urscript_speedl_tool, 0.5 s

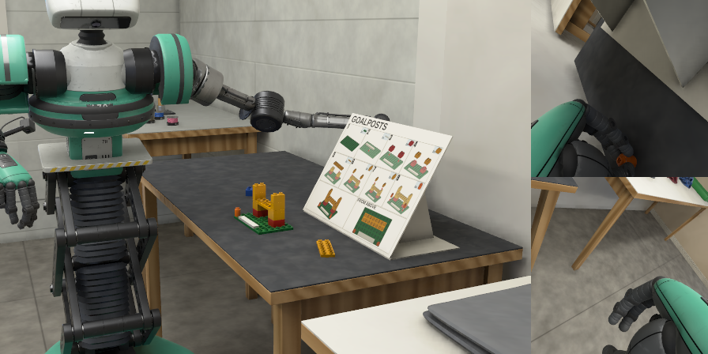R -486 372 1227, -2 100 0, 79 1 -61, 22, tips 15 28 124, 24 65 125, 6 65 125, -10 40 66, -21 39 59. L 392 476 1775, 21 97 8, -31 -1 95, 6, tips 16 -34 124, 23 -53 124, 6 -58 125, -10 -40 59, -21 -40 54. Base. Camera 499, 0 23 97, 100 0 0

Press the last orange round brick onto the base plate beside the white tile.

speedl(in_tool([0.000, 0.000, 0.000, 0.00, 0.00, 0.00]), a=5) # right
rq_move(195) # right
set_thumb([0.000, 0.000, 0.000]) # right
set_index([0.000, 0.000, 0.000]) # right
set_middle([0.000, 0.000, 0.000]) # right
set_ring([0.000, 0.000, 0.000]) # right
set_little([0.000, 0.000, 0.000]) # right
speedl(in_tool([0.018, 0.150, -0.064, 0.00, 0.00, 0.00]), a=5) # left
rq_move(255) # left
set_thumb([0.000, -0.010, -0.005]) # left
set_index([0.000, 0.004, -0.001]) # left
set_middle([0.000, 0.003, -0.003]) # left
set_ring([-0.001, -0.003, -0.005]) # left
set_little([-0.001, -0.002, -0.005]) # left
set_base([0.000, 0.000, 0.000])
